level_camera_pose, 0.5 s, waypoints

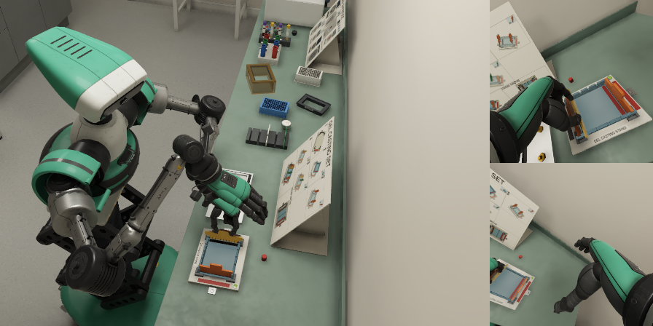R 24 830 682, 0 100 0, 99 0 -16, 96, tips 15 -24 116, 21 118 116, 4 119 118, -13 119 114, -28 115 94. L 4 1138 846, -8 96 -27, -98 -3 19, 21, tips 15 -21 124, 15 -71 125, 7 -43 69, -10 -41 61, -22 -40 55. Base. Camera 2031, 4 70 71, 100 -6 0
R506707420500600500599500484096t500500500i500500500m500500500r500500500l500500500 L501785461492596473402497519021t500500500i500500500m500500500r500500500l500500500 B500500500

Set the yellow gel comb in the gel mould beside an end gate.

Ri500501500r500501500l501500500 L501787461492596473402497519006t500495499i500505499m500500501
